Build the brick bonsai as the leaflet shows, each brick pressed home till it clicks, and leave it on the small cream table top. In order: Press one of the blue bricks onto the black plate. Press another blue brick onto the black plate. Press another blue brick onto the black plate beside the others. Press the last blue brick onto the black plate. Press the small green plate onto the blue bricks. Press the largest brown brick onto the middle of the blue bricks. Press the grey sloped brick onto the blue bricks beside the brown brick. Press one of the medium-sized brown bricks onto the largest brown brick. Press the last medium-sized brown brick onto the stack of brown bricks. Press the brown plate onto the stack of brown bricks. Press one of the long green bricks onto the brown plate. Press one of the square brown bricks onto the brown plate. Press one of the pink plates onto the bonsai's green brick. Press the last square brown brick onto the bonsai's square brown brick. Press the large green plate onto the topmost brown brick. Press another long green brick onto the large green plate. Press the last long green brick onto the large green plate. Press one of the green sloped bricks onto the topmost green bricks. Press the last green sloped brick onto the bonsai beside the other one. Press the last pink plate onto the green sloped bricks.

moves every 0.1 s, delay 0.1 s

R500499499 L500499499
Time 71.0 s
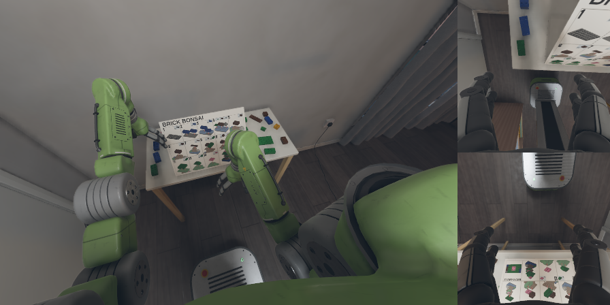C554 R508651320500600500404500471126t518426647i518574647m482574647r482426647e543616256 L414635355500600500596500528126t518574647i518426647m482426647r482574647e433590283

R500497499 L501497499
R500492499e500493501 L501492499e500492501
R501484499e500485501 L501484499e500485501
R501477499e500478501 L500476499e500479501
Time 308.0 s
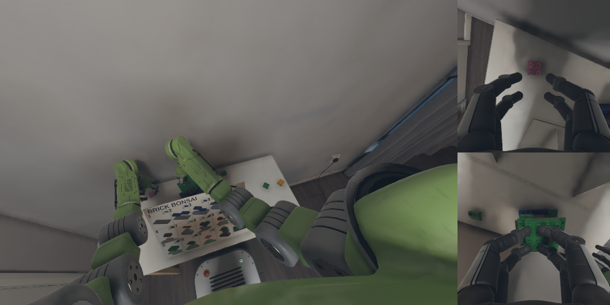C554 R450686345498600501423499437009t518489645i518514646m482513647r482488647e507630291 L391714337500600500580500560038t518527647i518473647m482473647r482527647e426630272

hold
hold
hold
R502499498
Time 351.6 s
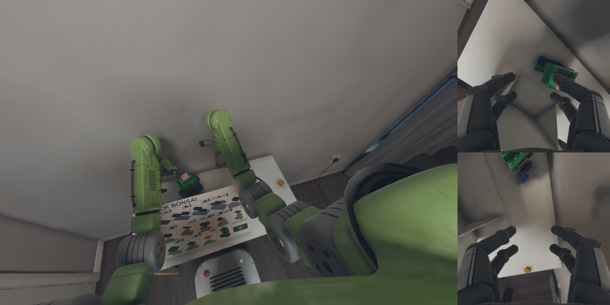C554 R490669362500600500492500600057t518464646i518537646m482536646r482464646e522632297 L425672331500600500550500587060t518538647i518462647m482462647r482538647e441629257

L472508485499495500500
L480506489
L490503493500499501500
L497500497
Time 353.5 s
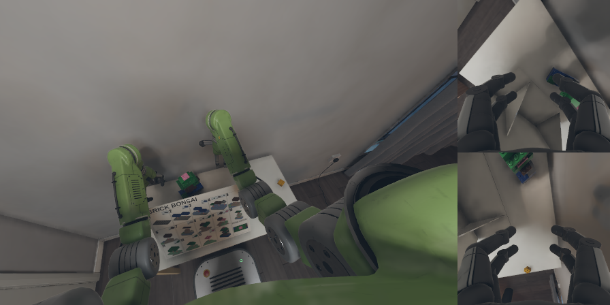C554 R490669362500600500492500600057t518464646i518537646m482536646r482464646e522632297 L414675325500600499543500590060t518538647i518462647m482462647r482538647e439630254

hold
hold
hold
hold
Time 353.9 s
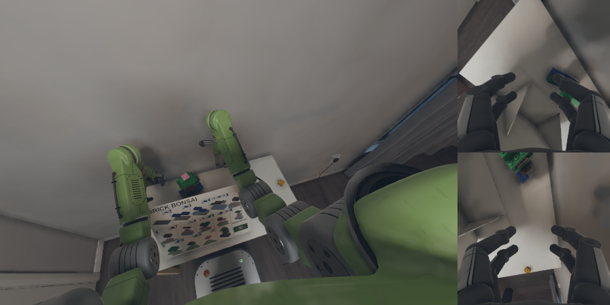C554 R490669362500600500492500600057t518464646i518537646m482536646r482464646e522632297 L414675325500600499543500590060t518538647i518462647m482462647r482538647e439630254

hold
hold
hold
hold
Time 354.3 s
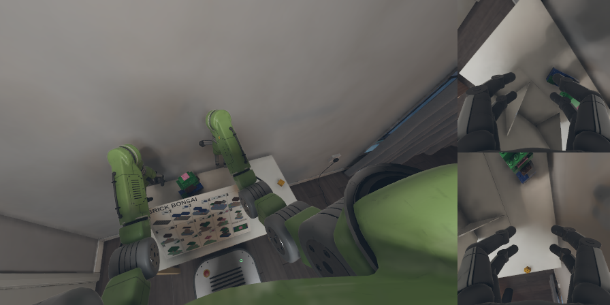C554 R490669362500600500492500600057t518464646i518537646m482536646r482464646e522632297 L414675325500600499543500590060t518538647i518462647m482462647r482538647e439630254

done
